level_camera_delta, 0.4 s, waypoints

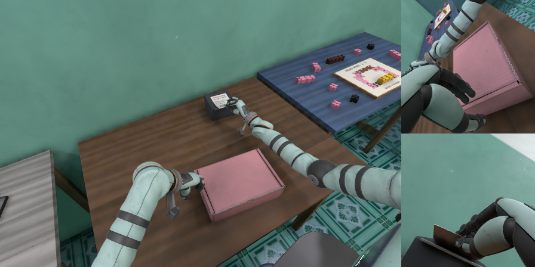R 90 663 759, -66 43 62, -8 -86 50, 0, tips 13 34 104, 20 42 106, 4 48 104. L -56 612 301, 0 100 0, -76 0 -65, 28, tips 13 -19 104, 18 -59 105, 3 -60 105. Base. Camera 768, -4 75 66, 100 5 0

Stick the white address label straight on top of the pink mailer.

R493437519500500500500t501507498i497491497m500500500 L500500500500500500499t500500500i500500500m500501499 B500500500
